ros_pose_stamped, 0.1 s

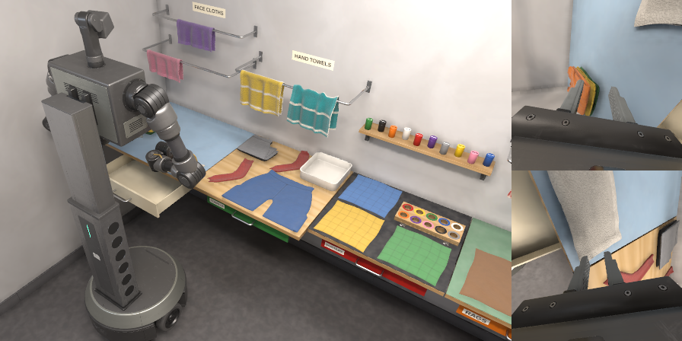R 367 -110 861, 59 2 -81, 81 -3 59, 26. L 426 250 914, 84 3 -54, -54 2 -84, 45. Base. Camera -884 -1323 2112, 68 42 -60, 54 -84 3
right_pose: {position: {x: 0.3666, y: -0.1105, z: 0.8607}, orientation: {x: 0.682, y: 0.663, z: 0.227, w: 0.209}}
right_gripper: {position: 0.0263}
left_pose: {position: {x: 0.4264, y: 0.2502, z: 0.9141}, orientation: {x: -0.619, y: 0.622, z: -0.325, w: 0.353}}
left_gripper: {position: 0.0447}
base: {forward: 0.0000, left: 0.0000, turn_left: 0.000}

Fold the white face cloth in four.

right_pose: {position: {x: 0.3666, y: -0.1108, z: 0.8606}, orientation: {x: 0.682, y: 0.663, z: 0.227, w: 0.208}}
left_pose: {position: {x: 0.4713, y: 0.2680, z: 0.9338}, orientation: {x: -0.621, y: 0.617, z: -0.323, w: 0.360}}
base: {forward: -0.0002, left: 0.0000, turn_left: 0.001}
